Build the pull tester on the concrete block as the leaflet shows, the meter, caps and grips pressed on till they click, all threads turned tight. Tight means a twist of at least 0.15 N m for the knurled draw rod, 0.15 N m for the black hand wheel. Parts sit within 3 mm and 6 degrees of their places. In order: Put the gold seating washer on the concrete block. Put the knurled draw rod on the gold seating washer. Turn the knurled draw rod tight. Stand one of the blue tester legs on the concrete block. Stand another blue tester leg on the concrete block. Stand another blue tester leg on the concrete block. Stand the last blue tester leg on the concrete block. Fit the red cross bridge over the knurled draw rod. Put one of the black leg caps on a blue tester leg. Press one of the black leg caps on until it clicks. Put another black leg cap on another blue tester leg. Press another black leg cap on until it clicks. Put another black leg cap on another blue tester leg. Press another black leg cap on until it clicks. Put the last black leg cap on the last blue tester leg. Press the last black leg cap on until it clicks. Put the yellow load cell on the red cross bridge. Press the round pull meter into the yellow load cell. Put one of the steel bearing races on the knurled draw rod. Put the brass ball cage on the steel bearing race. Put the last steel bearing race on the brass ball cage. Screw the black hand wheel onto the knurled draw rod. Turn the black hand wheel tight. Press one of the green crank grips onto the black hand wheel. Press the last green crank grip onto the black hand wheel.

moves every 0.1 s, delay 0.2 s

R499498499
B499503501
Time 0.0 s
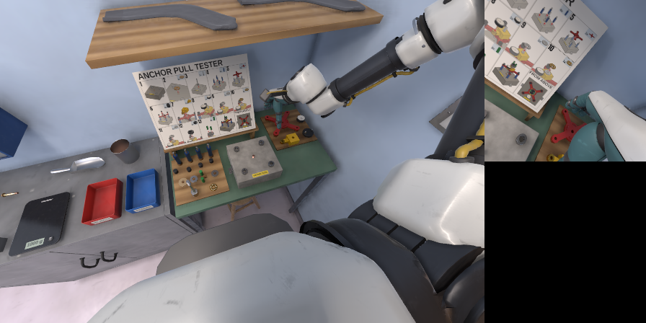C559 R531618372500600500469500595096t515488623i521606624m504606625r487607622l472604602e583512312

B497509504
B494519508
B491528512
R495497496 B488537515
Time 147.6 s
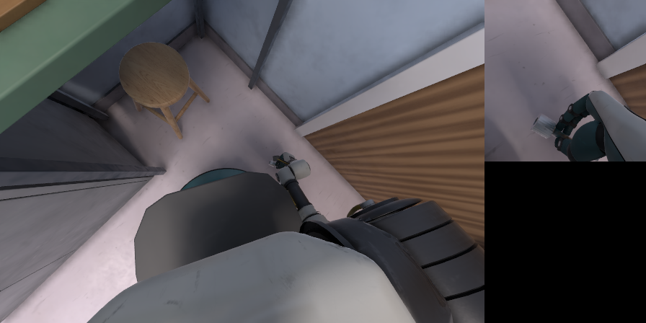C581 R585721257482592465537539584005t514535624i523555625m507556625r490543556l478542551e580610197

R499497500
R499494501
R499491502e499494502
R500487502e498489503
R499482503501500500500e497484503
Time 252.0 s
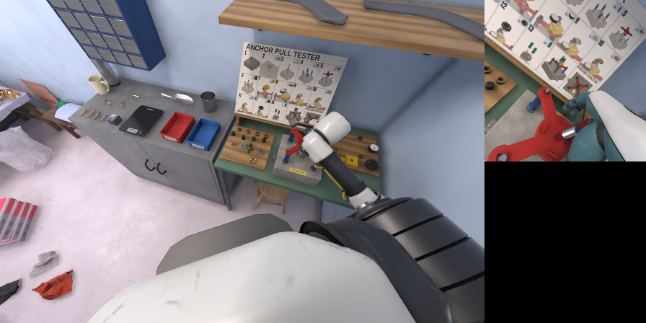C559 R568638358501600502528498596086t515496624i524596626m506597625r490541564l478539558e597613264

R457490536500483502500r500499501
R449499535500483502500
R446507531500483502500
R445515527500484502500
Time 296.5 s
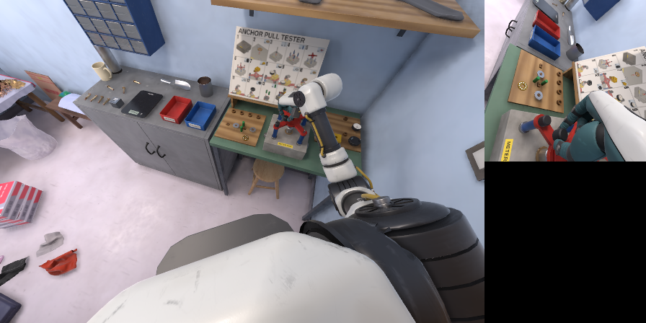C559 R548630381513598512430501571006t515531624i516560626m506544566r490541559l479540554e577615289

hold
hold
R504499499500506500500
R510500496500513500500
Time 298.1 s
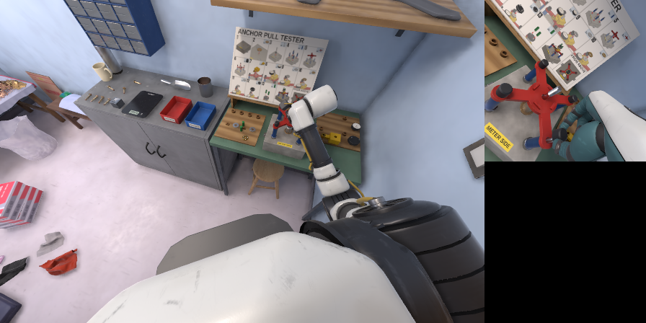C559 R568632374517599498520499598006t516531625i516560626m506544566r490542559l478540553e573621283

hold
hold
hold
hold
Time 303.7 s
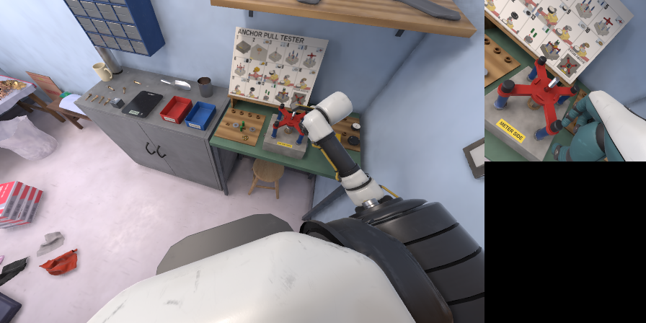C559 R568633368500600500523500597017t515525624i515569626m507543575r490541566l479539559e592614275

Rt500472497i505524498m499554538
Ri506515497m502550518
Rm503529503
hold
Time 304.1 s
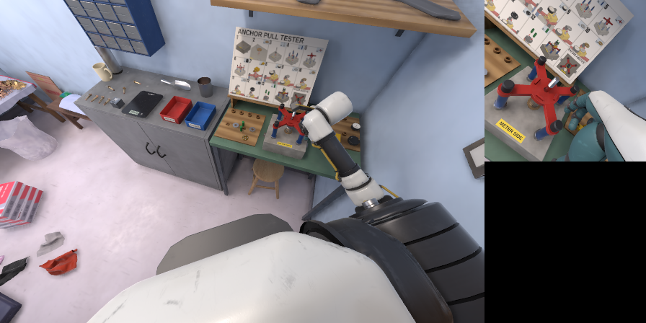C559 R568633368500600500523500597078t515496625i520600626m504578622r490541566l479539559e592614275

Rt500499500
Rm500501500
hold
R501500501t500513502i500496500m500493500
R510506506500501500500t500517502i500491500m500488500
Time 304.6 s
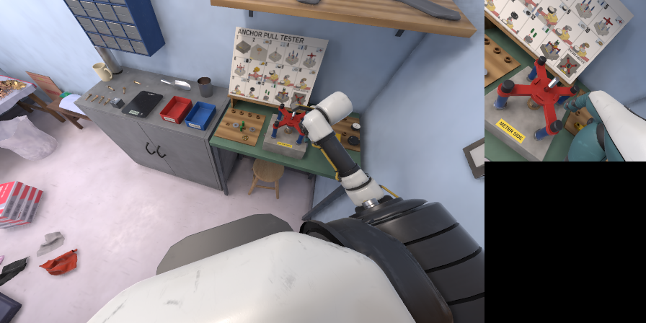C559 R568633368500600500523500597096t515488623i523601626m507606625r490541566l479539559e591614275

R522514513500502500500t500516501m500488500
R537522521500503501500t500510500m500488500
R547528525t500504500i501494499m500490500
R553530526501502501500t500503500i501498500m500495500
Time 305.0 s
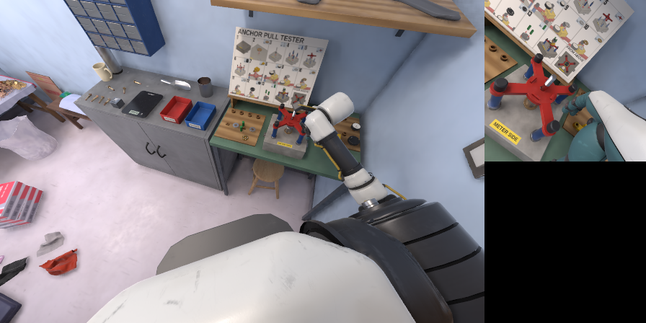C559 R572635371500600500524500597076t515503625i523592627m506596625r490541566l479539559e594612275

R555531525501502500500i500497500m500496500
R556530524501502500500t500500499i500501500m500499500
R555530522t500504500i500498500m500498500r500500499l500500499
R555530521501502499500t499500500i500497500r500499500l500500501
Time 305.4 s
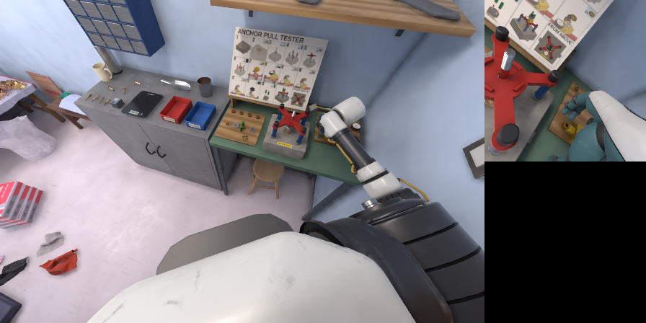C559 R591647381498600499527501596065t515508625i524589626m506587625r490541566l479539559e599606278

R551529519501502498500t500499500
R538526514501502498500t500498500r500500501
R522521509
R509512503500501499500
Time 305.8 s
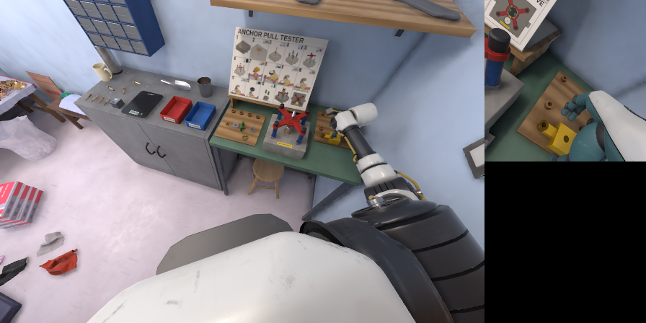C559 R613659389498600500529501596062t515509624i524586626m506585625r490540566l478539560e595605286

hold
R499498499
hold
hold
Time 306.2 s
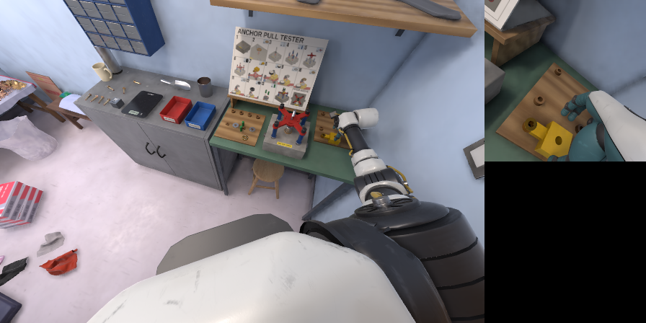C559 R619665391499600500530501595063t515508624i524586626m506585625r490540566l478539560e590606291

R500503499
R501511498501501499500
R501517497
R500517498
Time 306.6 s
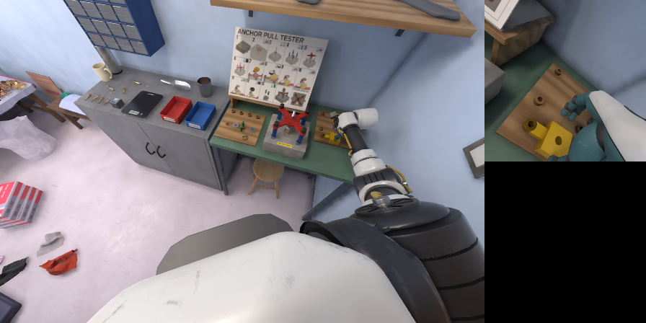C559 R619666392500600500530500595063t515508624i524586626m506585625r490540566l478539560e590606292

R499510499
R499504499
hold
hold
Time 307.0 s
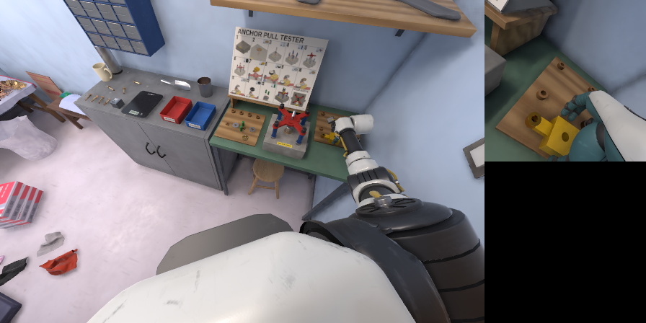C559 R620673391500600500531500595063t515508624i524586626m506585625r490540566l478539560e587607293

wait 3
R499497498
hold
R499497498
hold
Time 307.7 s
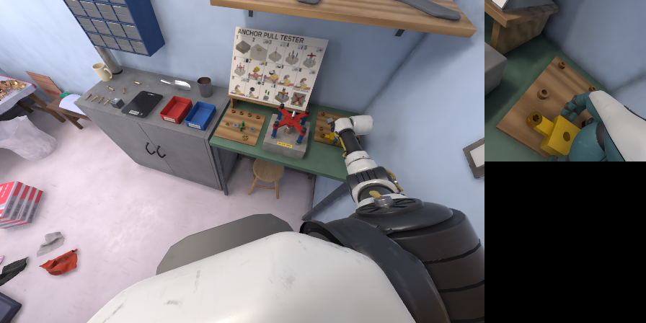C559 R620673391500600500531499595063t515508624i524586626m506585625r490540566l478539560e586607293

hold
Rt500505500i500497500m500495500
R498498498
Rt500505500i500497500m500495500
Rt500504500i500496500m500495500
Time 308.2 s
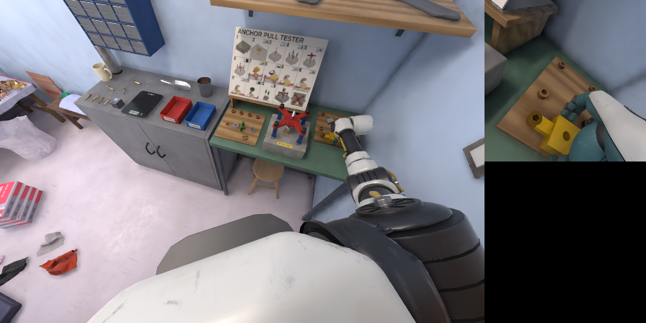C559 R620673391500600500531499595059t515510624i524584626m506583625r490540566l478539560e587607293

Rt500504500i500496500m500495500
Rt500504500i500496500m500495500
Rt500499500i500495500m500499500
Ri500495500
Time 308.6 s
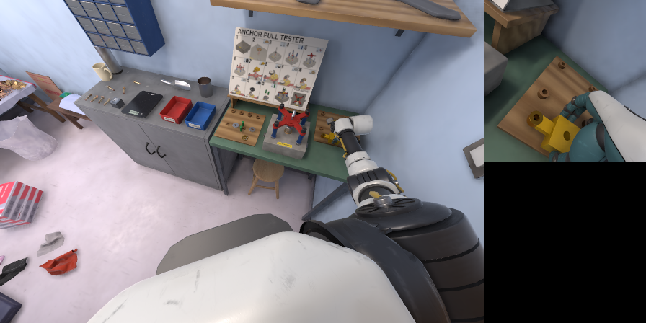C559 R620673391500600501531499595049t515514624i524580626m506577626r490540566l478539560e587607293

Ri500494500
R499496499t500505499i500498499m500497499l501500499
R498489499t501514499i499495499m500494499r500500498l501500498
R497478499500498500500t502522496i499492498m500490497r500500497l501500497
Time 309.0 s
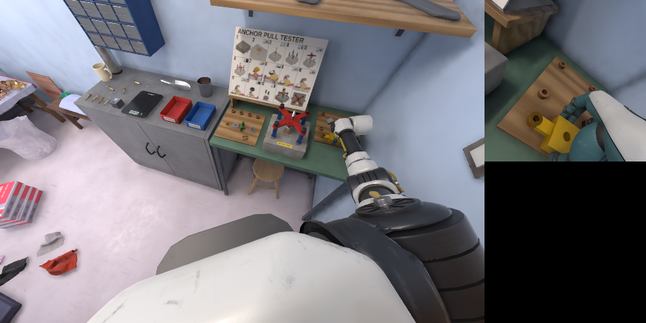C559 R620673391500600500531499595049t515513624i524575626m506577626r490540566l478539560e587607293

R493463501500493501500t502523496i499490498m500490497r500500497
R489451504501487501500t502523496i499488498m499488497r500500497l501500497
R483449504500481501500t501513497i500490498m499492498r500500497
R479451504500478501500t500508498i500492499m500493499r500500497l500500498
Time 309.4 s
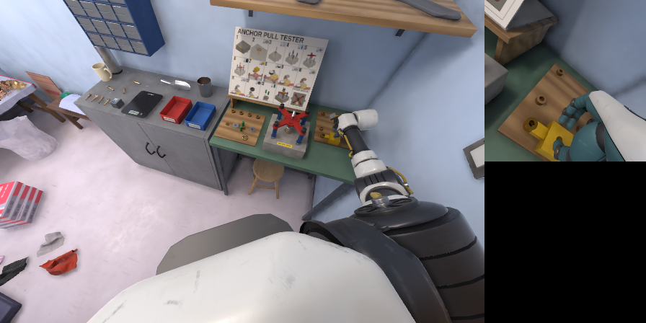C559 R618664392500600500526500597020t516532621i523568624m506567623r490540563l479539557e590606290

R481461503500480502500t498492504i501501502m501501503r500500504l500500504
R488478501t498491505i501503503m501502504
R495492500t498493504i501501502m500500503
Rt500501501i500496500m500496500l500500501
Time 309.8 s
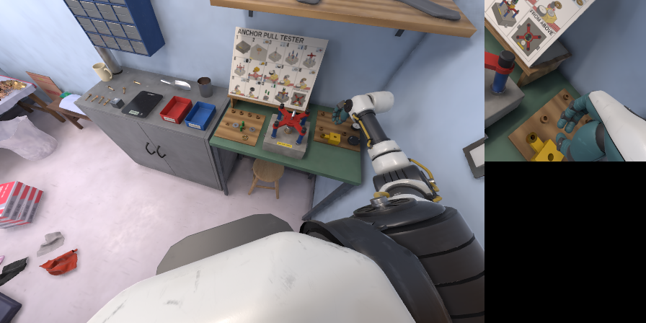C559 R611647394498600501500499600011t516536622i523562624m506563624r490540563l479539557e599599289

R499498499500500500500t500505500i500494500m500495500
Rt500505500i500495500m500495500
R499498499t500505500i500495500m500495500
Rt500504500i500494500m500495500
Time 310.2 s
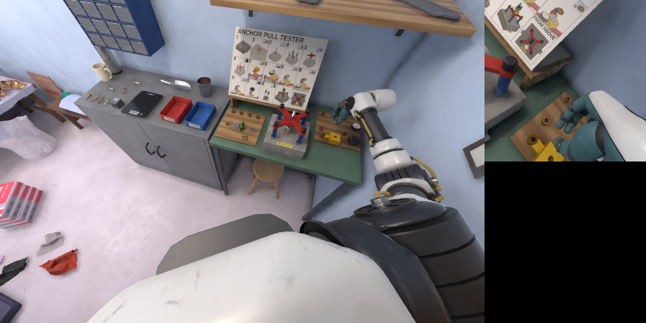C559 R611647394498600500499500600009t515535624i524559625m506559625r490540566l479539560e599598290

Rt499500500i500498500m499500500
R502505498500503500500t500484500i500516500m500516500
R507515497500508500500t500472500i500525500m500527500
R513527495500515499500t500473500i500525500m500526500
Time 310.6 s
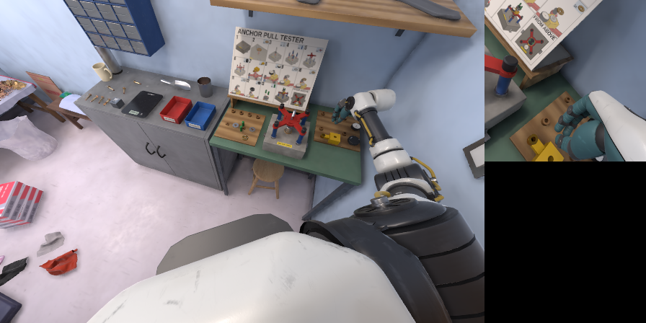C559 R611647394498600500499500600002t515538624i524554626m506556625r490540566l479539560e599598290

R517535493500521498500i500518500
R516536493500520498500
R513531494500516498500
R507519497500509499500
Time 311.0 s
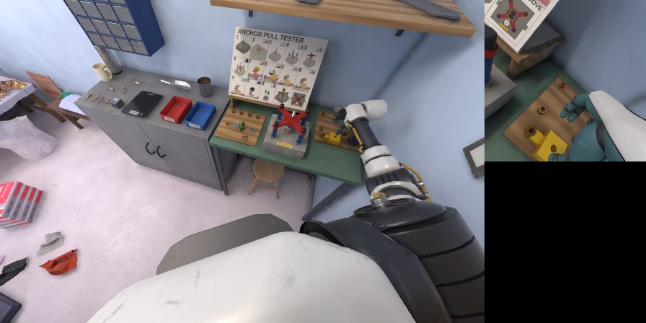C559 R616658392499600500520500598059t515510625i524583626m506584626r490540566l479539560e596602289

R502508497
R500499499
hold
hold
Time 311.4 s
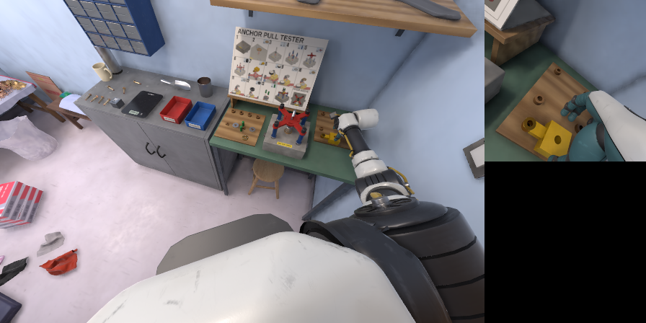C559 R619665391500600500531500595062t515508625i524585626m506585625r490540566l479539560e591606290

R499506499
R499515499
R499518499
R499514499
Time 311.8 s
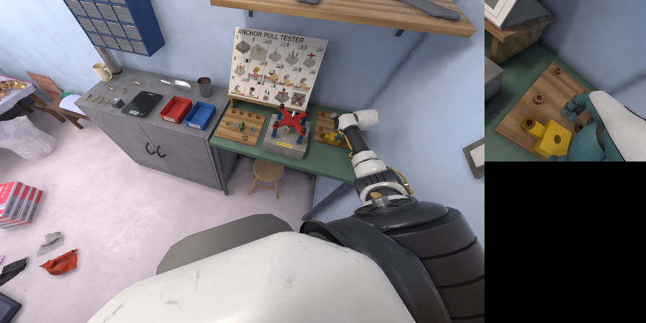C559 R620667391500600500531500595062t515508625i524585626m506585625r490540566l479539560e591606291

R499507499500501499500
hold
hold
hold
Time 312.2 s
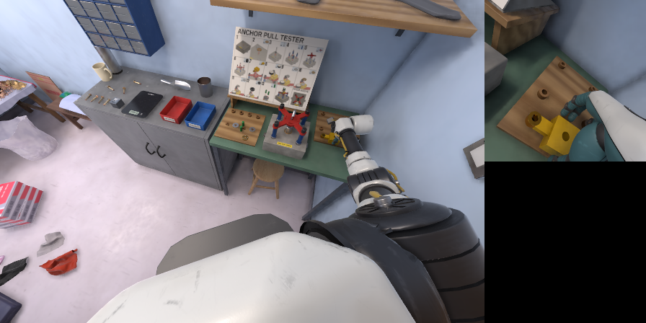C559 R620673391500600500531500595062t515508625i524585626m506585625r490540566l479539560e587607293

R498498498t500507500i500497500m500495500
hold
R498498498m500495500
Rt500504500i500496500m500495500
Rt500499500i500496500m500495500
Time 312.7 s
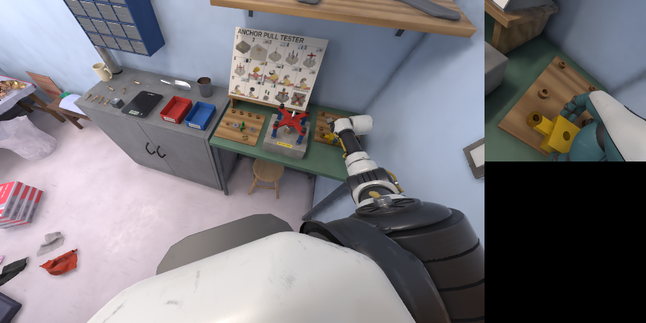C559 R619673391501600500531500595053t515514625i524583626m506581626r490540566l479539560e587608293

Ri500496500m500495500
Ri500494500m500499500
R499496498i500494500
R498489498500499500500i500493500
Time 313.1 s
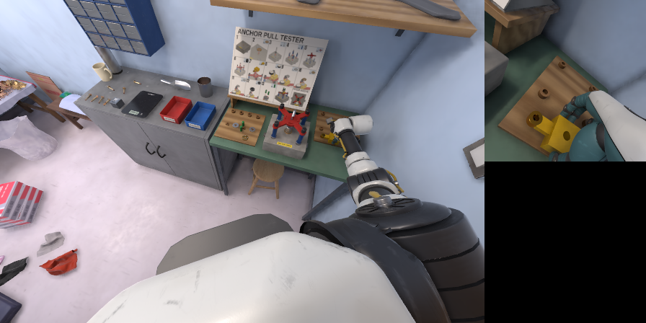C559 R619673391501600500531500595050t515513625i524579626m506577626r490540566l479539560e587608292

R497478499500498500500t501505500i499497499m500496499
R495462502500495500500t501514498i499493498m500493498r500501498l500500498
R491450504500490500500t502521496i499490497m500489497r500500497
R485446506500483500500t501519496i499490498m500490497r500500497l501500497
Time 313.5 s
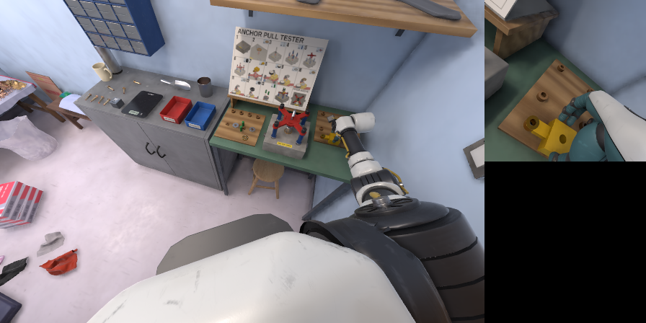C559 R619668391501600500530500595044t515515625i524573626m506575625r490540566l479539560e589607291

R481450506500480500500t499499501i500499501m500499501r500500502l500500502
R485468504500485501500t499495503i501501502m500500503l500500502
R493485501t499496503i501500502m500500503
Rt500501501i500497501m500496501
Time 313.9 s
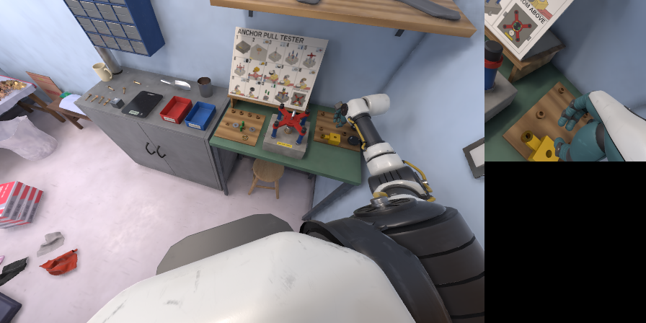C559 R613649394501600500509500600021t515530623i523565624m506567624r490540565l479539558e597601290

R500498499500500500500t500505500i500495500m500494500
Rt500506500i500494500m500494500
Ri500494500m500494500
Rt500504500i500494500m500494500
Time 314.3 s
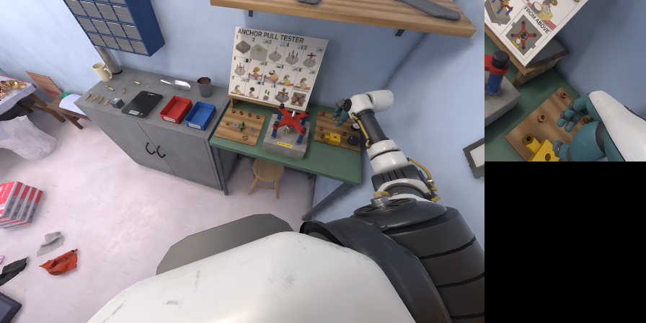C559 R613648394500600500506500600018t515530624i524563626m506563626r490540566l478539559e598599290

Rt500504500i500493500m500494500
Rt500505500i500493500m500494500
Rt500505500i500494499m500494499
R499499499t500497500i500503499m500506499
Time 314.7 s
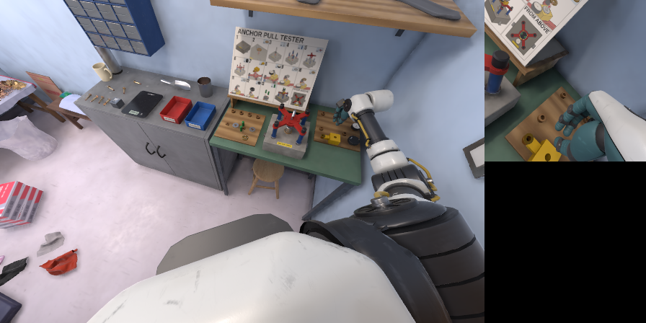C559 R613648394500600500506500600005t515535624i524555626m506555626r490540566l478539559e598599290

R502505497500503500500t500484500i501520501m500520500
R506514495500507500500t500472500i502532500m500529500
R511527492500512500500t500475500i500528500m500526500
R514535491500515500500i499516499m500515500
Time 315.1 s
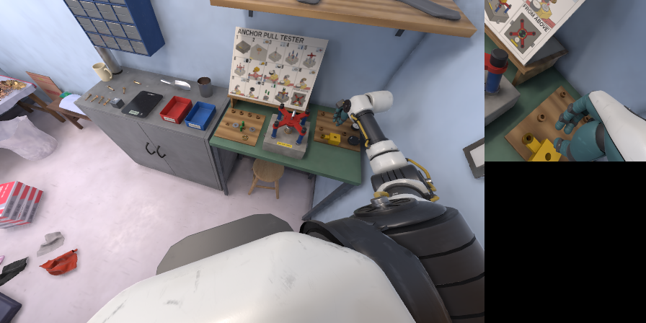C559 R614649393500600500508500600020t515529625i525563626m506565625r490540566l478539559e598599290

R512534492500513500500
R507527494500509500500
R503515497500505499500
hold
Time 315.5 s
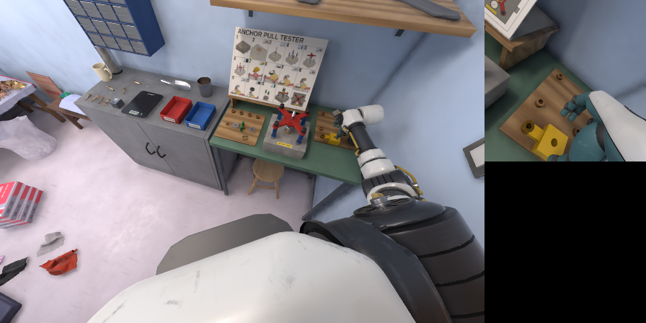C559 R619662391500600500525500597062t515508625i524585626m506585626r490540566l478539559e594604289

hold
hold
R499507499
R499515499501500500500
R499519499
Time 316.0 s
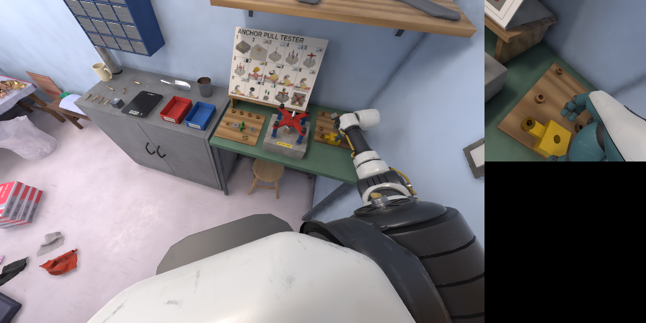C559 R619665390500600500528500596062t515508625i524585626m506585626r490540566l478539559e592606290

R499514499
R498508499
hold
hold
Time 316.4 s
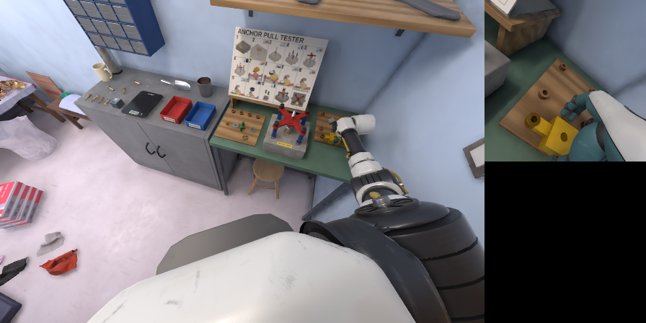C559 R619672390500600500528500596062t515508625i524585626m506585626r490540566l478539559e588607291

hold
Rt500505500i500496500m500495500
hold
R499498498t500505500i500496500m500495500
Rt500504500i500495500m500495500
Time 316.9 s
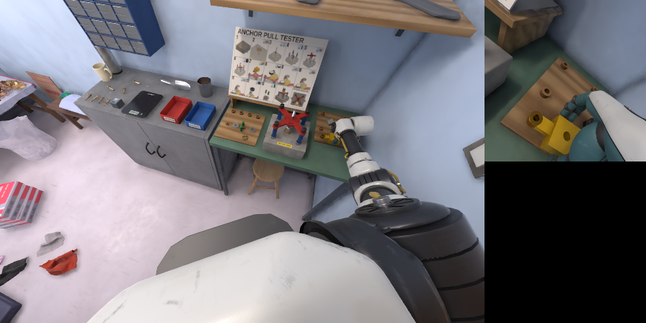C559 R619673391500600500528500596058t515510625i524583626m506583626r490540566l478539559e588607292

Rt500504500i500495500m500495500
Rt500504500i500495500m500495500
Rt500499500i500494500m500499500
Rt500503499i500498499m500498499
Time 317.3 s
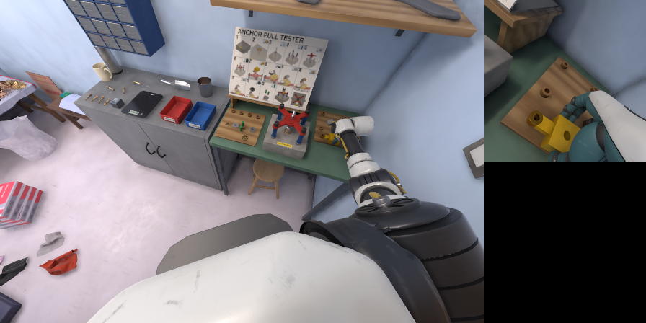C559 R619673390500600501528499596048t515514625i524577626m506577626r490540566l478539559e588607292

Rt500512498i499495499m500494498r500500498l501500498
Rt501521496i499492498m500490497r500500497
Rt501523496i499490498m500490497l501500497
Ri499489498m500489497r500500497
Rt502522496m500488497r500500497l501500498
Rl501500498
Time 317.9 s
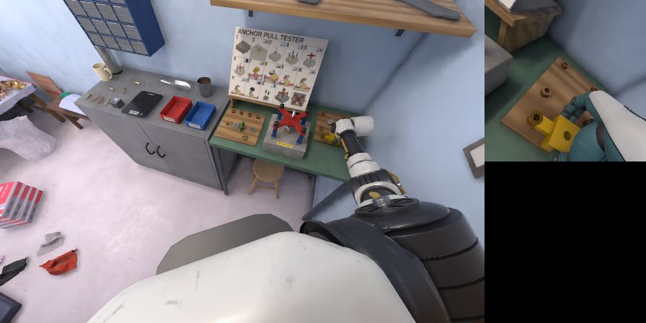C559 R619673390500600500528500596045t515516624i524576625m506576625r490540563l479539557e588607291

Rr500500497l500500498
hold
R499491499r500501497l500500498
R498481499500499500500
R494467500500495500500
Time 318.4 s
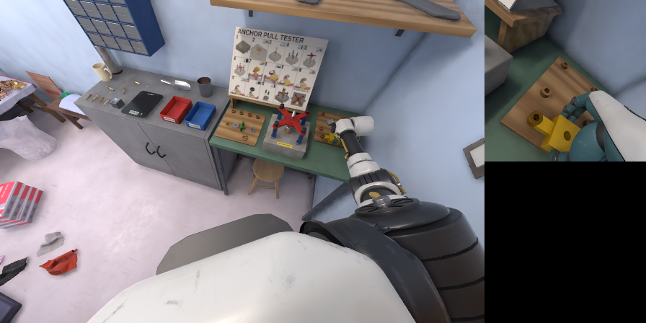C559 R619673390500600500528500596045t515516624i524576625m506576625r490540559l479539554e588607291

R487454502500488500500r499501498l500501499
R479446503500480500500
R474447504500475500500
R471452503500473501500r500501499l500501499
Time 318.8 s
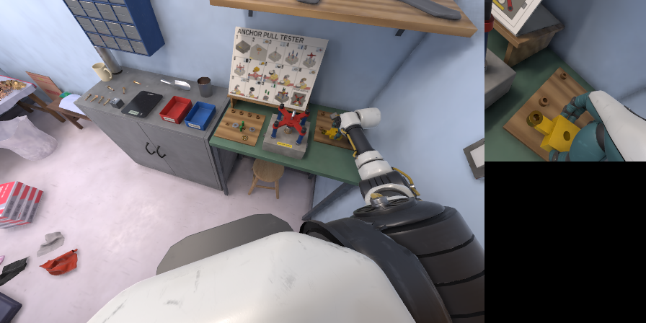C559 R616661391500600500518500598045t516516624i524575625m506575625r490541557l479540552e593605288

R468456503500471501500
R466458503500470501500
R464460502500470501500
R463461501500471501500
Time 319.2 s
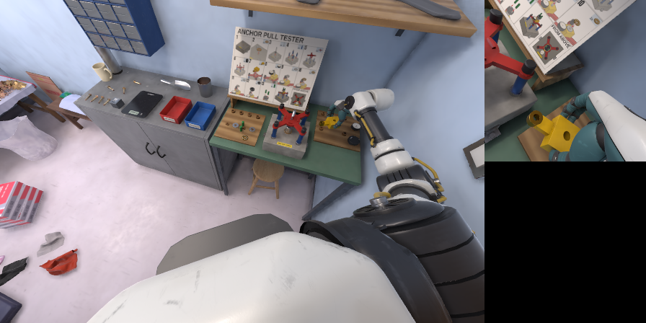C559 R605644392500600500482500598045t516516624i524575625m506575625r490542556l478541551e600598289

R460463499500471501500
R458466498500471500500
R457469497500471500500
R455472497500472500500
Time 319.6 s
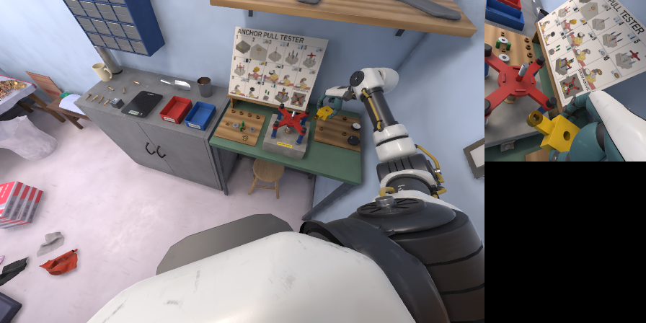C559 R591631393499600499445500584045t516516624i524575625m506575625r490542556l478541551e599594294

R453476496500472500500
R451480495500472500500
R451485494500473500500
R459492495500478500500
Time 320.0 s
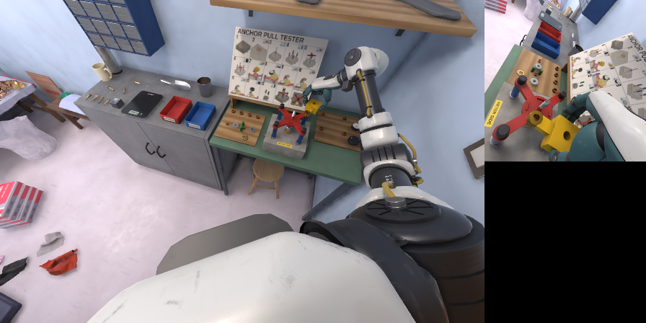C559 R573622392500600500418500557045t516516624i524575625m506575625r490542556l478541551e591594303

R471500496501484500500
R484503497501491500500
R493501497
hold
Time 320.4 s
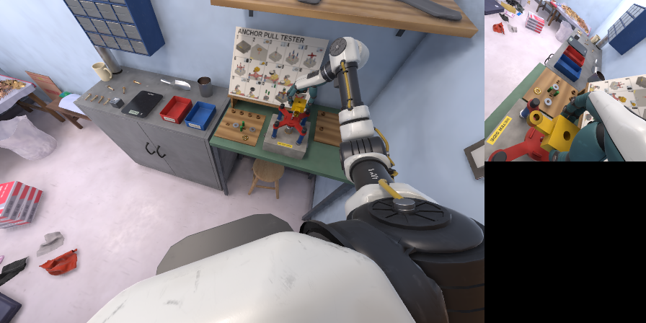C559 R560621391500600500405500532045t516516624i524575625m506575625r490542556l478541551e580596310

hold
hold
R498500499499500501500
R498503500
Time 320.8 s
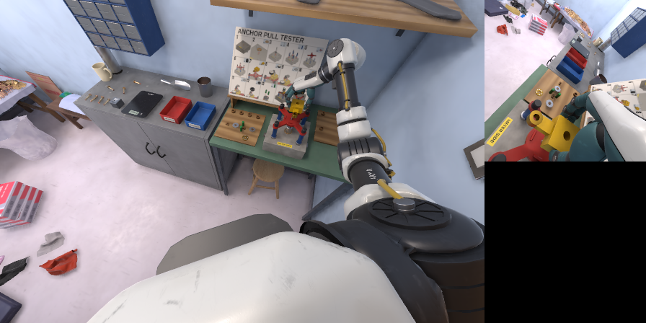C559 R558622391500600501405500531045t516516624i524575625m506575625r490542556l478541551e578596310

R498505499
R499505499500500500500
R499509498
R499513498
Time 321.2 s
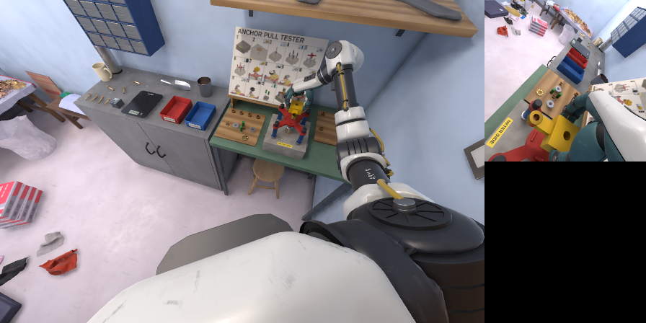C559 R558624391499600499405499531045t516516624i524575625m506575625r490542556l478541551e578597310

R499515498
R499516498
R499516499
R499515498
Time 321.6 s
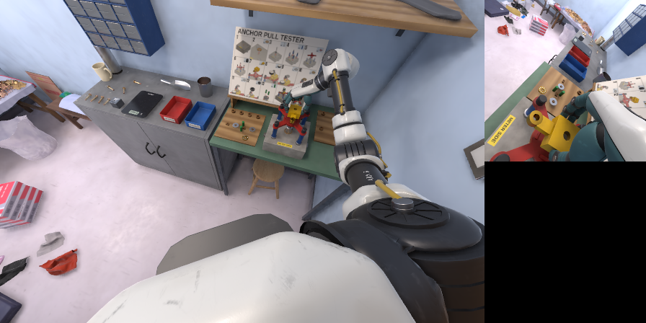C559 R558630391499600499405499531045t516516624i524575625m506575625r490542556l478541551e577598309

R499510498
R499504498
hold
hold
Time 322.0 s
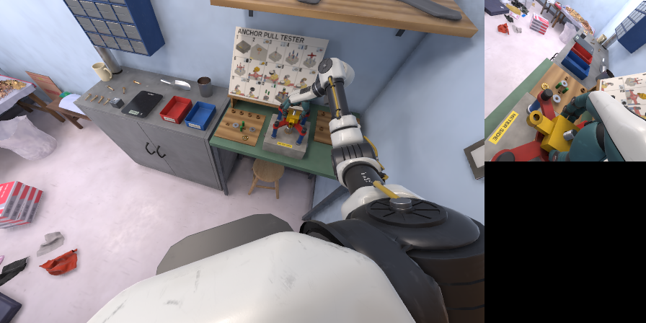C559 R558637391499600499405499531045t516516624i524575625m506575625r490542556l478541551e576600308

R499497498
hold
hold
hold
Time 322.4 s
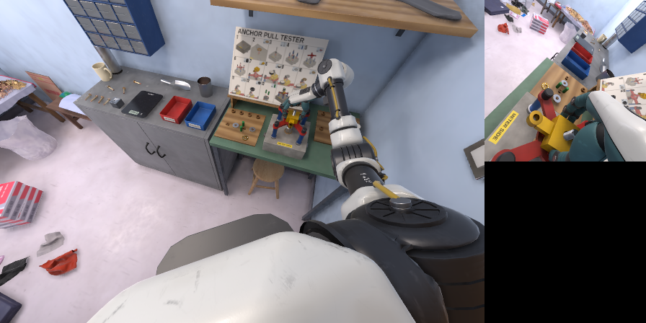C559 R558637391499600499405499531045t516516624i524575625m506575625r490542556l478541551e576600308

R500498499t500517497i499492499m499492498
Rt500506500i500497500m500497500
Rt500499500i500501500m500501500
R499498498t500497500i500503500m500503500
Rt500495500i500505500m500505500
Rt500494500i500507500m500508500r500500503l500500503
Rt500497500i500505500m500506500r500499504l500499503
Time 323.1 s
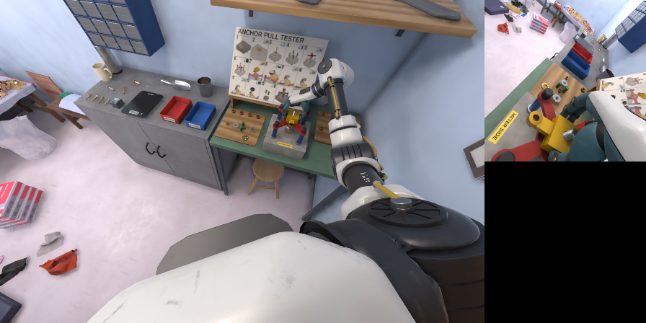C559 R558637391499600499405499531049t516513624i524577625m506577626r490542556l478541551e575600309

Rm500503500r500500505l501498506
Rr500500504
Rr500500504l500500503
R499497498r500500502l500500502
